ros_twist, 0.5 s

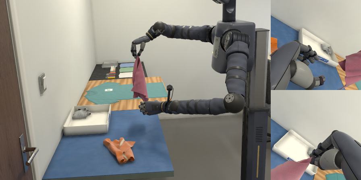R 572 -114 428, 25 3 -97, 96 10 25, 0, tips 14 39 126, 20 50 126, 4 48 125, -13 47 122, -28 48 109. L 521 88 192, 20 -96 -20, -98 -21 0, 40, tips 15 -19 124, 21 -74 126, 4 -74 126, -13 -75 121, -28 -77 109. Base. Camera 556 1844 748, 2 -97 -26, -100 0 -6

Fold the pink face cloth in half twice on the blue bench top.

right_twist: {linear: {x: 0.000, y: 0.000, z: 0.000}, angular: {x: 0.00, y: 0.00, z: 0.00}}
right_gripper: {position: 0.000}
right_thumb: {thumb_x: 0.000, thumb_y: 0.000, thumb_z: 0.000}
right_index: {index_x: 0.000, index_y: 0.000, index_z: 0.000}
right_middle: {middle_x: 0.000, middle_y: 0.000, middle_z: 0.000}
right_ring: {ring_x: 0.000, ring_y: 0.000, ring_z: 0.000}
right_little: {little_x: 0.000, little_y: 0.000, little_z: 0.000}
left_twist: {linear: {x: 0.021, y: -0.011, z: 0.013}, angular: {x: 0.00, y: 0.00, z: -0.09}}
left_gripper: {position: 0.040}
left_thumb: {thumb_x: 0.000, thumb_y: 0.000, thumb_z: 0.000}
left_index: {index_x: 0.000, index_y: 0.000, index_z: 0.000}
left_middle: {middle_x: 0.000, middle_y: 0.000, middle_z: 0.000}
left_ring: {ring_x: 0.000, ring_y: 0.000, ring_z: 0.000}
left_little: {little_x: 0.000, little_y: 0.000, little_z: 0.000}
cmd_vel: {linear: {x: 0.000, y: 0.000}, angular: {z: 0.000}}
